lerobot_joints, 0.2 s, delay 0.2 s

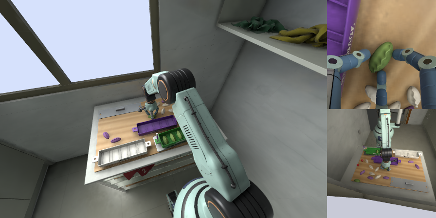R joints -9 52 76 -1 47 21, 585 95 851, -2 0 -100, 98 -20 -2, 41, tips 0 -29 147, 25 14 147, -25 14 147. Torso joints 302. Base. Camera 44 185 1552, 62 -21 -76, -32 -95 0
{"j1.pos": -8.8, "j2.pos": 52.5, "j3.pos": 75.7, "j4.pos": -0.6, "j5.pos": 47.3, "j6.pos": 20.8, "grip.pos": 29, "thumb_x.pos": 0.0, "thumb_y.pos": -29.1, "thumb_z.pos": 146.9, "index_x.pos": 24.7, "index_y.pos": 14.3, "index_z.pos": 146.8, "middle_x.pos": -24.5, "middle_y.pos": 14.4, "middle_z.pos": 147.2, "t1.pos": 302.4, "forward.pos": 0.0, "left.pos": 0.0, "turn_left.pos": 0.0}

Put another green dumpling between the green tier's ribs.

{"j1.pos": -8.8, "j2.pos": 52.6, "j3.pos": 75.8, "j4.pos": -0.6, "j5.pos": 47.0, "j6.pos": 20.8, "grip.pos": 21, "thumb_x.pos": 0.0, "thumb_y.pos": -23.1, "thumb_z.pos": 146.9, "index_x.pos": 19.7, "index_y.pos": 11.3, "index_z.pos": 146.8, "middle_x.pos": -19.5, "middle_y.pos": 11.4, "middle_z.pos": 147.2, "t1.pos": 302.5, "forward.pos": 0.0, "left.pos": 0.0, "turn_left.pos": 0.0}
